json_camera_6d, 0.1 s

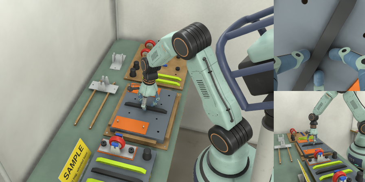R 47 71 1442, -6 76 64, 32 -59 74, 37, tips 0 -26 146, 23 13 147, -25 13 147. Base. Camera 1074, 1 -73 -68
{"arm": {"position": [0.047, 0.071, 1.442], "rotation": [-0.945, -0.254, 0.207, 0.322, -0.595, 0.737], "gripper": 0.037, "thumb": [0.000, -0.026, 0.146], "index": [0.023, 0.013, 0.147], "middle": [-0.025, 0.013, 0.147]}, "base": [0.000, 0.000, 0.000]}

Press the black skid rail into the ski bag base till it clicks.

{"arm": {"position": [0.048, 0.062, 1.437], "rotation": [-0.945, -0.254, 0.208, 0.321, -0.590, 0.741], "gripper": 0.038, "thumb": [0.000, -0.025, 0.146], "index": [0.022, 0.013, 0.147], "middle": [-0.025, 0.015, 0.148]}, "base": [0.000, 0.000, 0.000]}
